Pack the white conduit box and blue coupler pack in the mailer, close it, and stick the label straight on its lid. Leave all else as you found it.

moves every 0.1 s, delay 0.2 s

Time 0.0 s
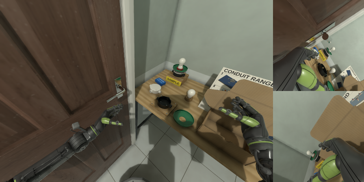C541 R596580315453490588588502547096t515488623i521606624m504606625r487607622l472604602e575628202 L478613325598490515515497401096t515512623i521394624m504394625r487393622l472396602e387611237

hold
L511495499
L529489497
L541485495
L544483494
L543483495
L542484495
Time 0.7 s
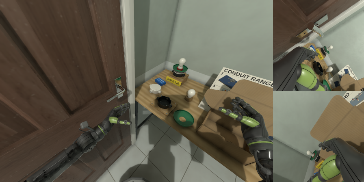C541 R596580315453490588588502547096t515488623i521606624m504606625r487607622l472604602e575628202 L491609324598490515514497401096t515512623i521394624m504394625r487393622l472396602e395618237

L530488496
L513494498
L502498500
hold
hold
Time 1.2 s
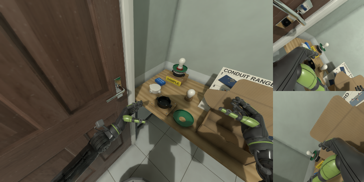C541 R596581315453490588588502547096t515488623i521606624m504606625r487607622l472604602e575628202 L506603322598491515514497401096t515512623i521394624m504394625r487393622l472396602e413629238

hold
R500498501
R500493501e500494501 L499494500e498493501
R499485500e500485500 L499485500e499485501
R499479500e500480499 L499479500e500480500
R499479500e500479500 L499480501e500479500
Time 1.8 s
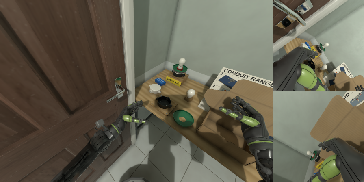C541 R596580315453490588588502547096t515488623i521606624m504606625r487607622l472604602e575629202 L506603322598491515514497401096t515512623i521394624m504394625r487393622l472396602e413629238

R499483501e499481499 L500484501e500481500
R499491500e499489499 L500491500e500489500
R500498500
hold
hold
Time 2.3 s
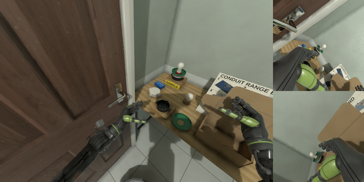C541 R596580315453490588588502547096t515488623i521606624m504606625r487607622l472604602e575628201 L506603322598491515514497401096t515512623i521394624m504394625r487393622l472396602e413629238

R499498500
hold
B501498495
B502492485
B504485471
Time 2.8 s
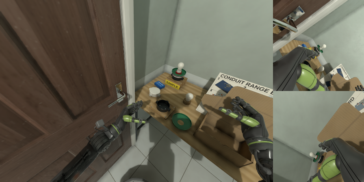C541 R596580315453490588588502547096t515488623i521606624m504606625r487607622l472604602e575628202 L506603322598491515514497401096t515512623i521394624m504394625r487393622l472396602e413629238

B506479459
B508474448
B509469439
B509465432
B509463427
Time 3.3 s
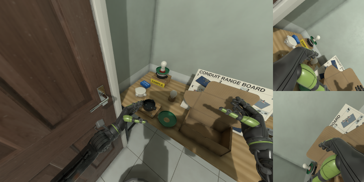C541 R596580315453490588588502547096t515488623i521606624m504606625r487607622l472604602e574628203 L506603322598491515514497401096t515512623i521394624m504394625r487393622l472396602e411629235

B509462425
B509461424
B509462426
B509465431
B509469437
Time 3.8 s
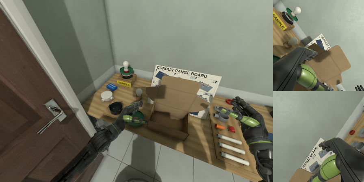C541 R596580315453490588588502547096t515488623i521606624m504606625r487607622l472604602e573628203 L506603322598491515514497401096t515512623i521394624m504394625r487393622l472396602e410629235

B508473445
B506478456
B504483468
B503490480
hold
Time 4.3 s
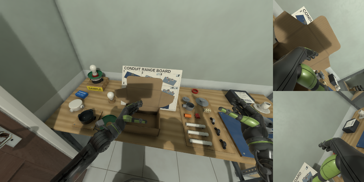C541 R596581315453490588588502547096t515488623i521606624m504606625r487607622l472604602e573628202 L506603321598491515514497401096t515512623i521394624m504394625r487393622l472396602e410629236

hold
hold
hold
hold
hold
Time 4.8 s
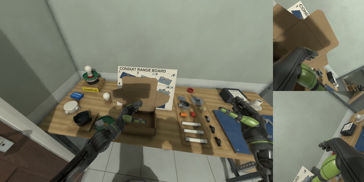C541 R596580315453490588588502547096t515488623i521606624m504606625r487607622l472604602e575629202 L506603322598490515514497401096t515512623i521394624m504394625r487393622l472396602e413629238

hold
hold
hold
hold
Lr500502501
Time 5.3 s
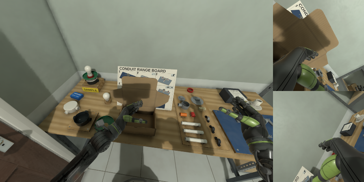C541 R596580315453490588588502547096t515488623i521606624m504606625r487607622l472604602e575628202 L506603322598491515514497401096t515512623i521394624m504394625r487393622l472396602e413629238

Li501500500m501500500r500525500l501510505
Li502500500m502500500r501555484l504540505
Li502500500r502559458l507562483
Lr502537446l506551456
Lr501512463l503523457
Lr501501485l500502474
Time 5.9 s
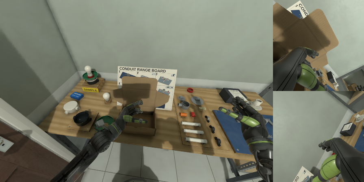C541 R596580315453490588588502547096t515488623i521606624m504606625r487607622l472604602e575628202 L506603322598491515514497401096t515512623i523395624m506394625r488448604l476438606e413629238

Lr501500496l500500494
L495501501499499501500l501500498
L478505504497496505500r500500499l501500498
L461509506496493509500
L453511507495492511500
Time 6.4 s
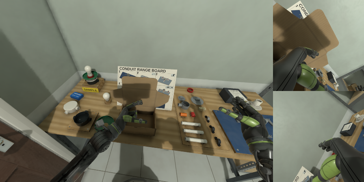C541 R596580315453490588588502547096t515488623i521606624m504606625r487607622l472604602e575628202 L505603322598491515515496401096t515512623i523394624m506394625r490460567l479462562e412629238

L452512508495492511500
L453512509495491511500
L454512509494491511500
L455512509494491511500e474479492
L455512509495492511500e475478494
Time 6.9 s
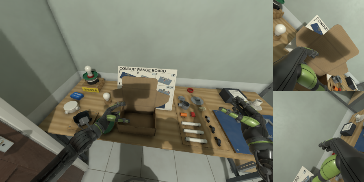C541 R596580315453490588588502547096t515488623i521606624m504606625r487607622l472604602e575628202 L482610326595512529530492405096t515512623i523394624m506394625r490460566l479461560e399621231

L454512509495492511500e478479493
L454512509494491511500e481480494
L455512509494491512500
L455512509495491512500
L455512509495491511500
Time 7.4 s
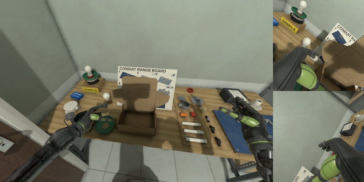C541 R596580315453490588588502547096t515488623i521606624m504606625r487607622l472604602e575628202 L456618331584535541547490412096t515512623i523394624m506394625r490460566l479461560e386609227

L459511508495492510500
L477506505497496506500
L493501502
hold
hold
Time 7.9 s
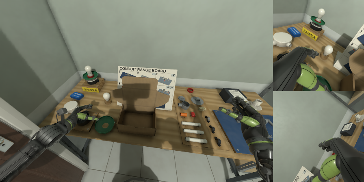C541 R596580315453490588588502547096t515488623i521606624m504606625r487607622l472604602e575628202 L434624335570553548560492420096t515512623i523394624m506394625r490460566l479461560e380601226

hold
hold
hold
L502499500
hold
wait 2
